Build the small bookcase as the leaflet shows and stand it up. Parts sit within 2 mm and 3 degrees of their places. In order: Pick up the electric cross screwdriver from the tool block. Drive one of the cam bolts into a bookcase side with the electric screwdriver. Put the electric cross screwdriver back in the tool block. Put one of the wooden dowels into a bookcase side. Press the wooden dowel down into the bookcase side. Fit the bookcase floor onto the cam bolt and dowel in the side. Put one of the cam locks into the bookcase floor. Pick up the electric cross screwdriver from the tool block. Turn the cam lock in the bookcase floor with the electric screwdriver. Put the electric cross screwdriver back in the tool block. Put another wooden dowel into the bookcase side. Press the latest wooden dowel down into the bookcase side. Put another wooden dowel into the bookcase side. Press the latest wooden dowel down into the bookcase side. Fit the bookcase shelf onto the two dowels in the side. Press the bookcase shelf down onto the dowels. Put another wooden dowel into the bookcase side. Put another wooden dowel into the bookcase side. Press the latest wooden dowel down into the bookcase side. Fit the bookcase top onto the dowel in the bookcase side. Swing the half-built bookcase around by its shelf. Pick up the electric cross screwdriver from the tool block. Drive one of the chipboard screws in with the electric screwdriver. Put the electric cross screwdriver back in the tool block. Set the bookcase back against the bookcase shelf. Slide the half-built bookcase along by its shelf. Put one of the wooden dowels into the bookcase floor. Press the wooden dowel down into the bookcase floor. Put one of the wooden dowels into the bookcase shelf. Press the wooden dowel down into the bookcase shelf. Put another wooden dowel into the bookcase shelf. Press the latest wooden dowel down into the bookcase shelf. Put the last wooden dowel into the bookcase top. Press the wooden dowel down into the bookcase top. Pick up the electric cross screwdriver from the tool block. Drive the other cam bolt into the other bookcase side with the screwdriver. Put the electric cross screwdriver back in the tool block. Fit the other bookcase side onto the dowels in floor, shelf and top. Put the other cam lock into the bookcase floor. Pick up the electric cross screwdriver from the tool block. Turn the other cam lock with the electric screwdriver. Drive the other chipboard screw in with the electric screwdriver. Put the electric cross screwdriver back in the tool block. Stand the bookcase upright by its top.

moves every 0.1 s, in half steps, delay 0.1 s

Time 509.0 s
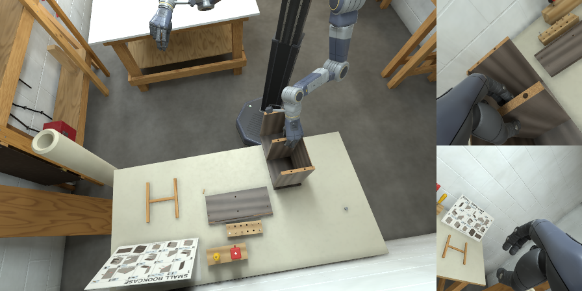C566 R433672443477586454488450414030t515524624i523569625m506569626r490540566l479539559e473691542 L567749362500600500485500599016t515470624i524439626m507438625r490460566l478460559e625715435

Lt500496500m500505500
Lt500496500m499500500
Lt500499500i500501500m499501500
Lt502480493i498511497m499510495r500500499l501500499
Lt505463481i497520492m499521489r500500497l501500497
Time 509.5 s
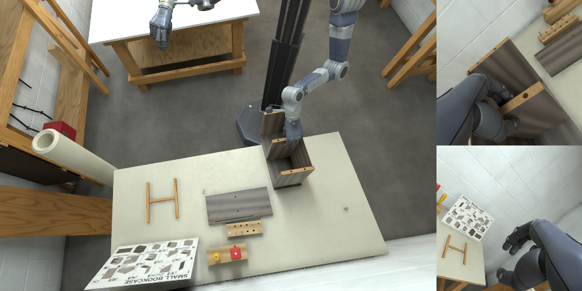C566 R433672443477586453488450414030t515524624i523569625m506569626r490540566l479539559e473691542 L567749362500600500485500599013t515467624i524438625m506439626r490460566l478460559e625715435

Lt508452468i496526487m498527483
Lr500500497
Li496525488m499527484r500500497l501500498
Ll501500498
